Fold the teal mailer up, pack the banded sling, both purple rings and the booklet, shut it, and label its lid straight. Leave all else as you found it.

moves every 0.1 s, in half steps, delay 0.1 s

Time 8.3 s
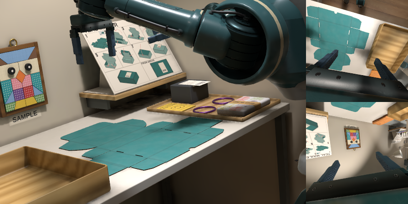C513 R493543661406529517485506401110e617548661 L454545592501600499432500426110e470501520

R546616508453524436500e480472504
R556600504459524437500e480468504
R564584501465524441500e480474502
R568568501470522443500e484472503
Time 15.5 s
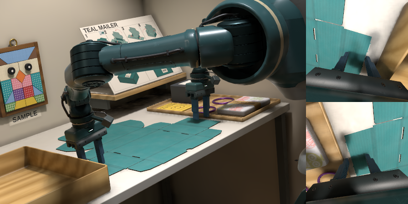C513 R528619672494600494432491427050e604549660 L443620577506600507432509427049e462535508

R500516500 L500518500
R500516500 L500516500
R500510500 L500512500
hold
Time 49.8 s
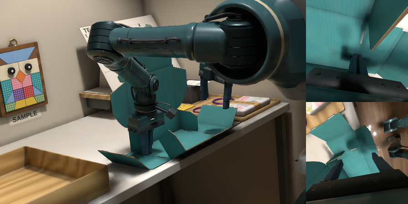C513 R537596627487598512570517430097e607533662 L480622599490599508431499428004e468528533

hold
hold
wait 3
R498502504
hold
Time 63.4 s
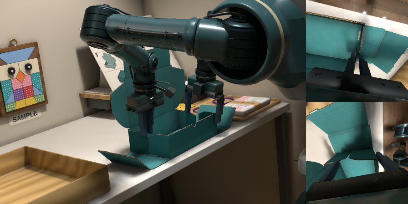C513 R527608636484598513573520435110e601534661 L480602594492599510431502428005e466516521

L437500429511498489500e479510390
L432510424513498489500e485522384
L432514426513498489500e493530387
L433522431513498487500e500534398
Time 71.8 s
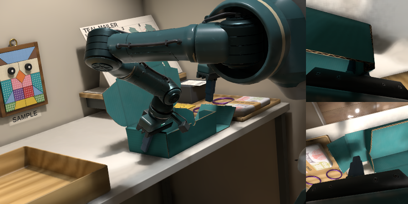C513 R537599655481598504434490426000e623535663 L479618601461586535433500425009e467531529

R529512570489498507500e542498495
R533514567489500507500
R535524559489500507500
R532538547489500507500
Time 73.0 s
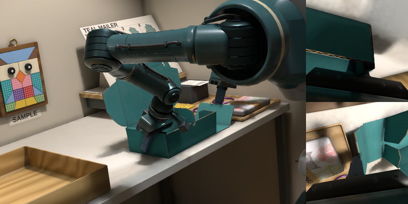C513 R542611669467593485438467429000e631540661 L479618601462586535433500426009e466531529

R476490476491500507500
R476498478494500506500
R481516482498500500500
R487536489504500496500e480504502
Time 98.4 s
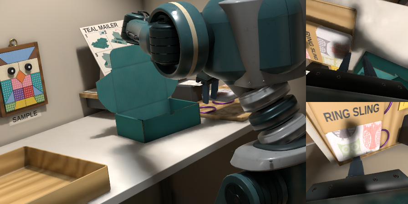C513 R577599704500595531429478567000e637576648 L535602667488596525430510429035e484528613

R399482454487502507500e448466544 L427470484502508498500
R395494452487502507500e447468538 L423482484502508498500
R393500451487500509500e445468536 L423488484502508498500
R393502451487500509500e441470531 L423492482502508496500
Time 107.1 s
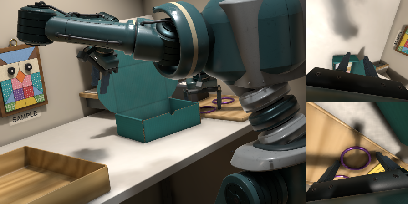C513 R533620704499598521400500497110e604563663 L448572622474590534445457572040e430513536

R500502502500500500474
hold
L500500500
hold
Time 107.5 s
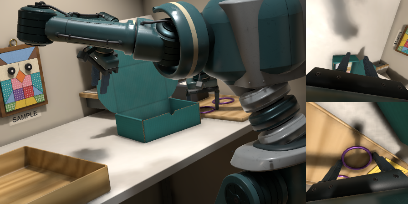C513 R534620704499598521400500497091e604563663 L448572622474590534445457572040e430513536

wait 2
R502494500500500500490
R508462497
R519424489
R530408478
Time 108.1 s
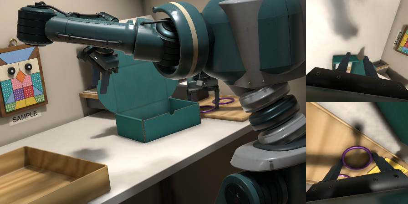C513 R535615703499598521400500497091e607560664 L448572622474590534445457572040e430513536

R533414464500502500500
R504436446
R467458433
R438478427498502500500
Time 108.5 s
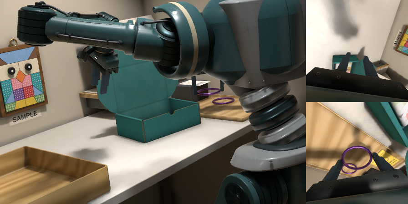C513 R538599694499598521400500498091e610557665 L449572622474590534446457572040e430513536

R427488428e438502499
R421496432500502500500e428500496
R419498437500502500500
R416500441
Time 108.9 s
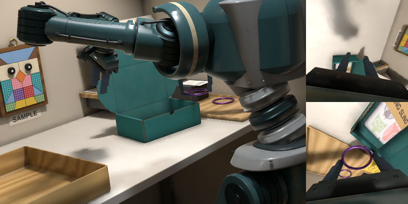C513 R523597679500598521400500499091e595557664 L448572622474590534445457572040e430513536

R414500445
R412502445500502502500
R412502445
R414502445e416488467
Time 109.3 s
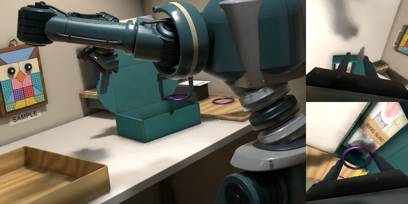C513 R505597667500598521400500501091e577558658 L448572622474590534445457572040e430513536

R414500445
R412500445500502502500
R418502449
R448500468
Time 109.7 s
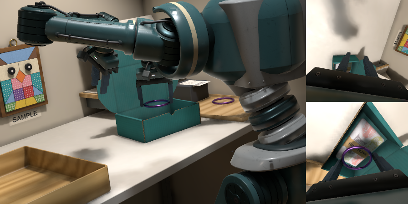C513 R486598656500598521400500502091e559555649 L448572622474590534445457572040e430513536

R483500489500500500500
R500500500
R502500502
R500504500
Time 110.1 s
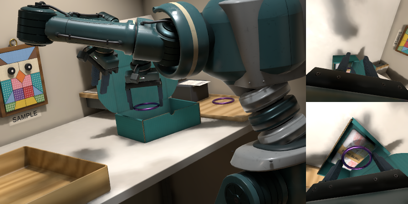C513 R482598653500598521400500502091e557554647 L449572622474590534446457572040e430513536

R500528500
R502554500
R502568500
R500566500
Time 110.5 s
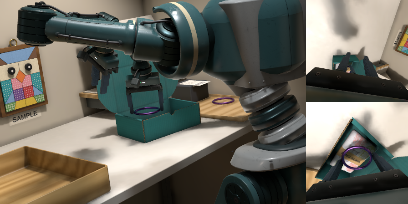C513 R482605653501598521400500502091e557559646 L448572622474590534445457572040e430513536

R500550500
R500530500
R500514500
R500506500
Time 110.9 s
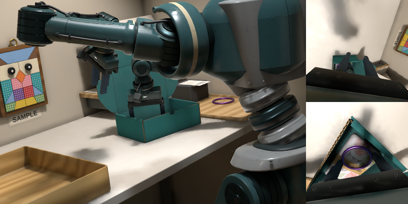C513 R482614653501598521400500502091e557562644 L448572621474590534445457572040e430513536

hold
hold
R500500500500500500500
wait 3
R500500500500500500510
hold
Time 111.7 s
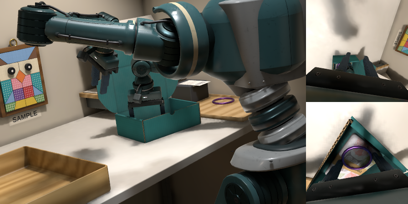C513 R482614653501598521400500502091e557562644 L448572621474590534445457572040e430513536

hold
hold
hold
hold
R500484500
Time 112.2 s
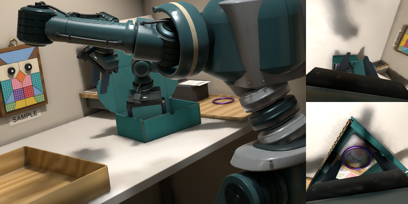C513 R482614653501598521400501502101e557562644 L448572622474590534445457572040e430513536

R502444496500500502500
R514414501
R541418519
R565442539500500500509
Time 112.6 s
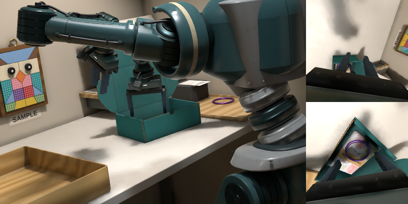C513 R486600654500598521400499501101e561558649 L448572621474590534445457572040e430513536

R582470553e576496552
R592490559500498498500
R595498564
R595498564500498498500
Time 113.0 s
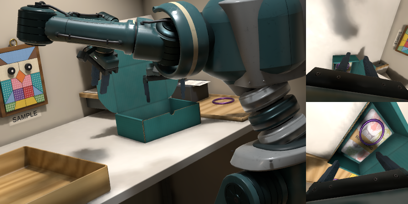C513 R504596666500598521400500500110e578558659 L448572622474590534445457572040e430513536

R595498562500498500500
R593500564500498500500
R591502567500498498500e589490519
R587504571500496498500
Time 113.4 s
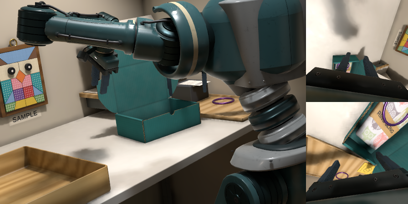C513 R524595680499598521400500499110e598558664 L448572622474590534445457572040e430513536

R584506575
R580510579500498498500
R576514582500498498500
R567520588
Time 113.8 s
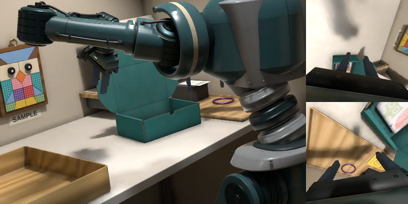C513 R541597697499598521400500496110e613557665 L448572622474590534445457572040e430513536

R559526593500498500500
R551530596500496500500
R546532598
R541538595502498500500
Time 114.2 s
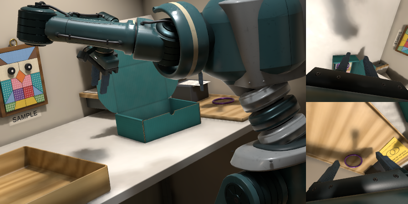C513 R552604717499598520400500494110e616556665 L448572622474590534445457572040e430513536

R530558583502496498500
R519562562
R510538531
R501510510
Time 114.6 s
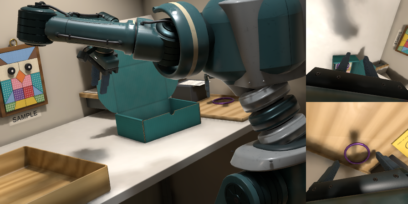C513 R557614730499598520400500493110e611558665 L448572622474590534445457572040e430513536

hold
hold
hold
hold
hold
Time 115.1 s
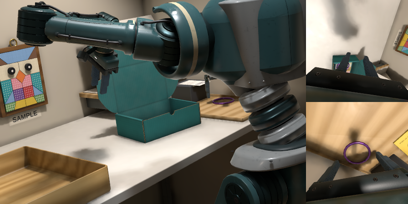C513 R556614730499598521400500493110e610558665 L448572622474590534445457572040e430513536

R498500500
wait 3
R498504502500500500494
R496508502
R496512502
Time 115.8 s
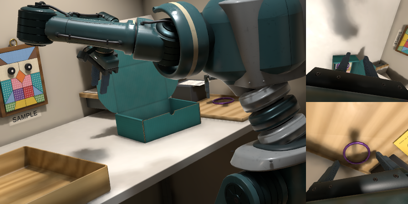C513 R556615730499598521400500493104e609558665 L448572622474590534445457572040e430513536

R500514500
R502516500
R500518500500500502500
R500518500
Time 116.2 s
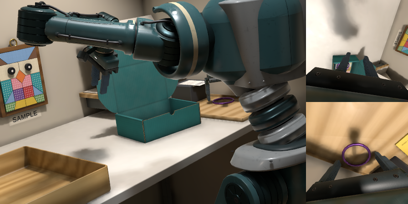C513 R556618730498598521400500493104e609559664 L448572622474590534445457572040e430513536

R500516500
hold
hold
R500500500
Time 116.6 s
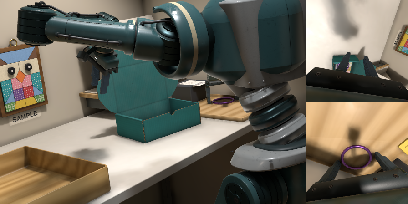C513 R556620730498598521400499493104e608560664 L448572622474590534445457572040e430513536

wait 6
R500506500
R500510500
Re500496502
hold
hold
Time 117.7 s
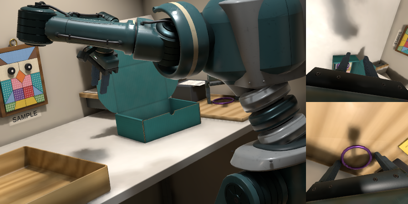C513 R556620731498598521400500493104e609559664 L448572621474590534445457572040e430513536

hold
R502504502500500500492
R504500504500500500480
hold
hold
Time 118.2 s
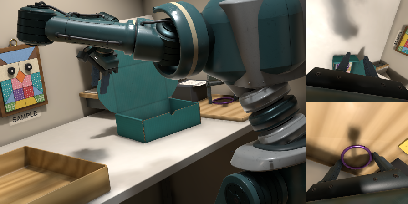C513 R556620731498598521400500493091e609559664 L448572622474590534445457572040e430513536

hold
hold
R498500500500500500490
R498494496
R492464477
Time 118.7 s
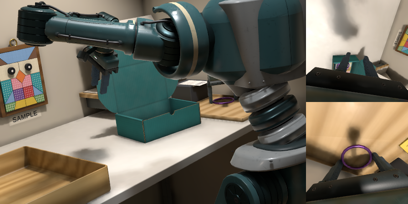C513 R556620731498598521400500493091e609559664 L448572622474590534445457572040e430513536

R483436457
R473432432500502500500
R467444413498504500500
R463454405498504500500
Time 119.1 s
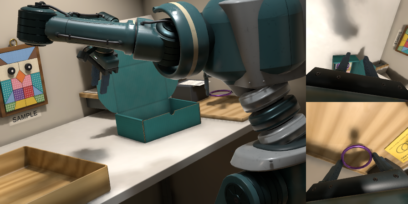C513 R551607717499598521400500494091e616557664 L448572622474590534445457572040e430513536

R461456405498504502500
R453462406e492494503
R443470409498504500500
R433480412
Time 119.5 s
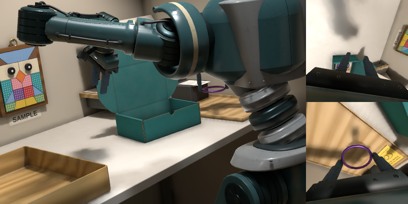C513 R542599698499598521400499497091e614557665 L448572622474590534445457572040e430513536

R424488418500504500500
R418492425500504500500
R413494431
R409498439498504502500
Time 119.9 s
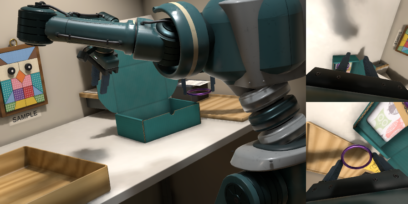C513 R525597682500598521400500499091e599559664 L448572622474590534445457572040e430513536

R404502442e407498485
R402504446500502500500e405492478
R408502451500502500500
R440502469500502502500
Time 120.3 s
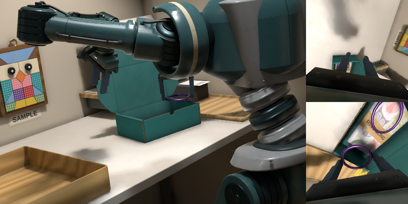C513 R505598670501598521400500501091e579558659 L448572622474590534445457572040e430513536

hold
hold
hold
R500528500
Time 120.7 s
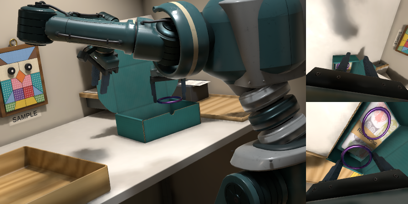C513 R502598669500598521400499502091e577558658 L449572622474590534446457572040e430513536

R500556500
R502570500
R500564500
R500550500
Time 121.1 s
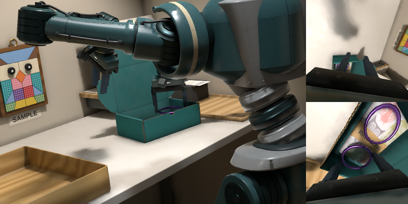C513 R502611669500598520400499502091e578564656 L448572622474590534445457572040e430513536

R500532500
hold
R500508500
hold
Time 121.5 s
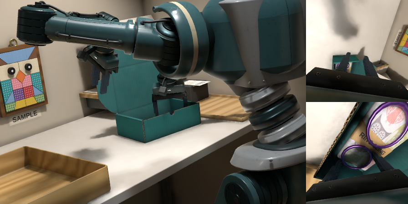C513 R502614669500598521400500502091e578565655 L448572621474590534445457572040e430513536

hold
R500500500500500500500
hold
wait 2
R500500500500500500510
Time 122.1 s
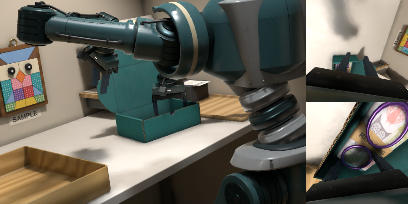C513 R502614669501598521400500502091e578565655 L448572621474590534445457572040e430513536

hold
hold
hold
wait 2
R502486500
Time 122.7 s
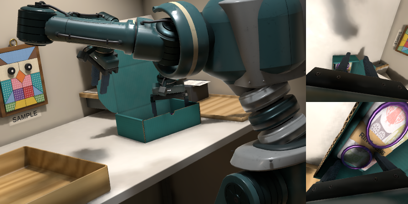C513 R502614669501598521400500502101e578565655 L448572622474590534445457572040e430513536

R504448498500500502500
R514418501500500502460
R537418515502496502460
R558440529504490500460
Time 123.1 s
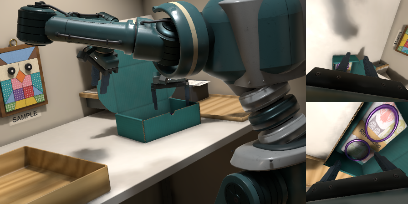C513 R506600670499598521400499500091e581561659 L448572621474590534445457572040e430513536

R569466538506478502460
R569486540508468505460e592492523
R569498544508464505467e599492518
R566498547510462505500
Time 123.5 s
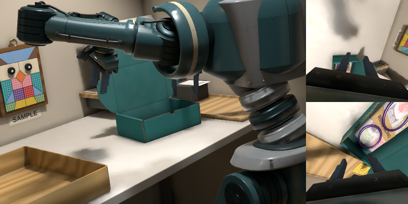C513 R520596678491596525402496480055e600559664 L448572622474590534445457572040e430513536

R564500551510462505500
R560502555510464505500
R556506559510464505500
R551508562509464507500
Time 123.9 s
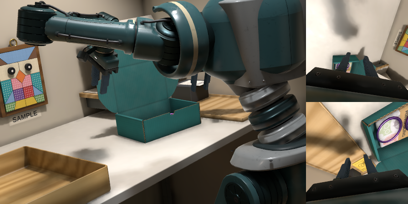C513 R533596690480594528411494454040e618558664 L448572622474590534445457572040e430513536

R543512566508464507500
R521520566510464505500
R483528559510462505500
R452534550510462505500
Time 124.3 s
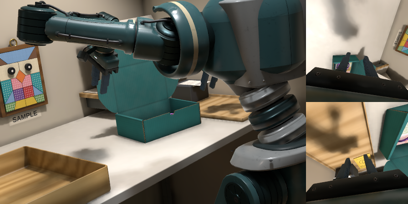C513 R537600703468591526427494432040e625558662 L449572621474590534445457572040e430513536

R436536543510464505500
R435536541509464507500
R438538543509464507500
R446542548510464505500
